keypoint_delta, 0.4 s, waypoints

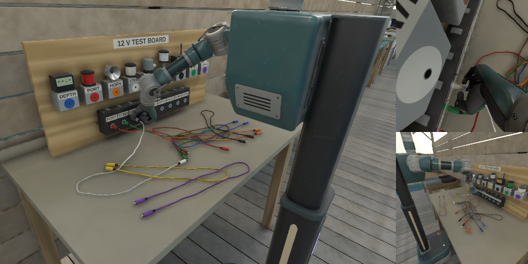R -253 491 1028, -67 74 -2, 54 51 66, 11, tips 17 28 107, 18 66 108, 7 43 69, -10 41 60, -22 41 54. Base. Camera 557, 2 46 89, 100 -5 0

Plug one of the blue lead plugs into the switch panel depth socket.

R609431413512512559532511553t500498500i500502500m500501504r500499505l501498505 B500500500
